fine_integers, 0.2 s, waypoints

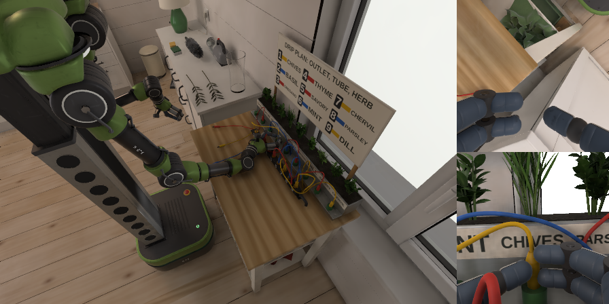R 688 -120 819, 100 0 8, 0 -100 5, 2, tips 0 -9 125, 12 9 131, -12 10 130. L 269 210 840, 45 -21 -87, -52 73 -45, 17, tips 0 18 130, 12 -17 130, -12 -17 130. Base. Camera 244 -739 1608, 18 62 -77, 92 -38 -9
68805,-12030,81942,21039,568,22885,222,0,-940,12541,1152,942,13075,-1152,1041,13029,26943,21033,84003,-9054,25753,-5091,1743,0,1772,12954,1152,-1683,13039,-1151,-1680,13035,0,0,0

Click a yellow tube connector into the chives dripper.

68643,-12004,81551,21035,570,22887,0,0,307,11640,1152,-246,12246,-1151,-359,12200,27031,21031,83990,-9062,25772,-5081,1759,0,1800,12902,1151,-1694,13031,-1151,-1691,13028,-1,-21,2
